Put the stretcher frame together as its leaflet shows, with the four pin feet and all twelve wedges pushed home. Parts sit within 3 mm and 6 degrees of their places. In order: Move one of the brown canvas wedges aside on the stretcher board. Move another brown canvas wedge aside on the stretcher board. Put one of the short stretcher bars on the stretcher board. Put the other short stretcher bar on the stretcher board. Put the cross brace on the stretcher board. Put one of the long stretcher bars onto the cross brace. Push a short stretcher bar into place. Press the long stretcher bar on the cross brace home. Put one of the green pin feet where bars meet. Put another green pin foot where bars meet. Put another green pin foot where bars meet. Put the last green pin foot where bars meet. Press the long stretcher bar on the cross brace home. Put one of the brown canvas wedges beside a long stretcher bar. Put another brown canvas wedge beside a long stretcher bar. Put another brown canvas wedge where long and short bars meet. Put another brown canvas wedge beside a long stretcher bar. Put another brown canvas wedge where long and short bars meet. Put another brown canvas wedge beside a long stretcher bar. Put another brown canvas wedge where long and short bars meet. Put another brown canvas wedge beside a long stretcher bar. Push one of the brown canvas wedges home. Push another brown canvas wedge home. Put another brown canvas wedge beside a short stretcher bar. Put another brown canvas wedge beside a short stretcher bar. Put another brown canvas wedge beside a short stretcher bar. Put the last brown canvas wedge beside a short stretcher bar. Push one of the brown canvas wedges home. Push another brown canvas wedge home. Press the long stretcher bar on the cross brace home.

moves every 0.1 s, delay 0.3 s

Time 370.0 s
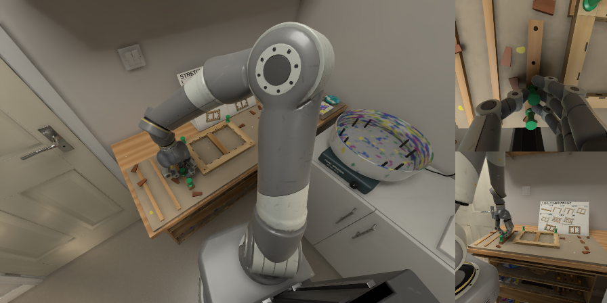C551 R454660347505600503580494560010t500485675i530509676m500519679r470512677e525534312

R509471502
R518475505
R529485509
R538497512
R537508511
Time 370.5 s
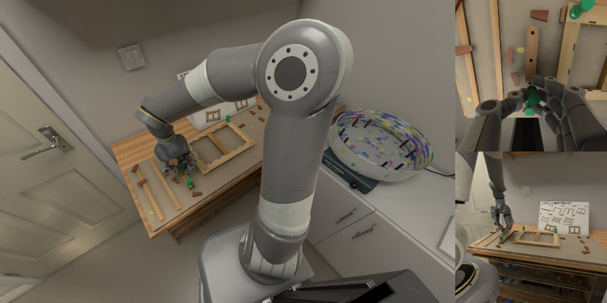C551 R455649348504600504580494560010t500485675i530509676m500519679r470512677e527530304

R531514509
R522514507
R514511504500500499500e507502507
R507506501
R502503500
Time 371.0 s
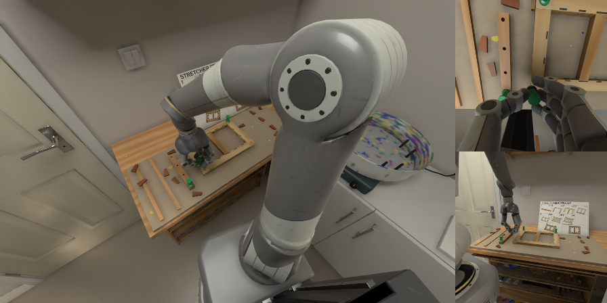C551 R473649353504600503580495560010t500485675i530509676m500519679r470512677e529527292

Rt500506498m500489496
hold
hold
R499501500501500498500
R498503500503500497500
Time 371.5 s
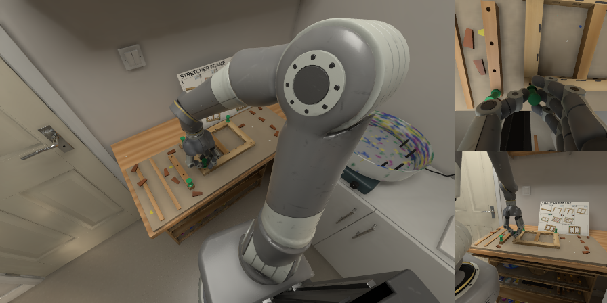C551 R477652354505600503580494560010t500485675i530509676m500519679r470512677e531528294

R496505499504500495500
R496506498504500494500
R496506499503500496500
R499507500
R500506500
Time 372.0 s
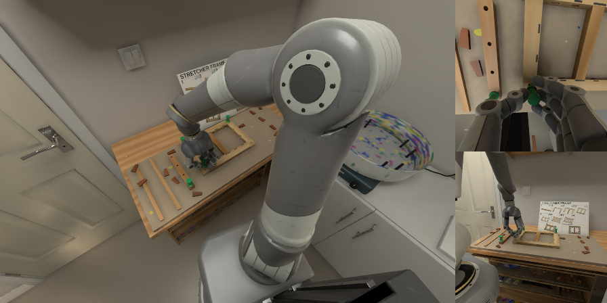C551 R476653354510599507579488560010t500485675i530509676m500519679r470512677e530528296

R500504500
R500502500
hold
hold
R500501500
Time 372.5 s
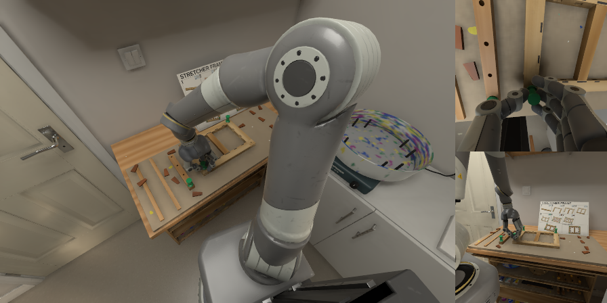C551 R475657354513599509579484559010t500485675i530509676m500519679r470512677e529529300

R500503500
R500505500
R500506500
R500506500
R500505501
